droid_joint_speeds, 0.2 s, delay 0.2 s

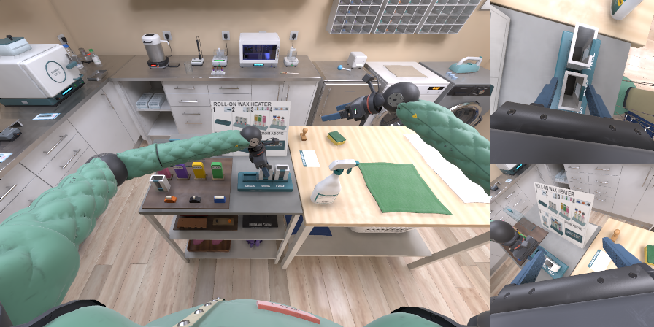R joints 36 63 -30 114 -97 54 -9, 783 -335 1262, 54 59 -60, 71 -71 -6, 110. L joints 60 27 -80 100 -110 70 -20, 707 -92 1007, -1 -38 -93, -100 -1 1, 54. Torso joints 913. Base. Camera 145 -3 1671, 67 1 -74, 2 -100 0

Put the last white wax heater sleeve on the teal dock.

[0.00, 0.00, 0.00, 0.00, 0.00, 0.00, 0.01, 0.00, 0.07, 0.17, 0.07, 0.20, 0.07, 0.08, 0.02, 0.48, 0.000, 0.000, 0.000, 0.00]
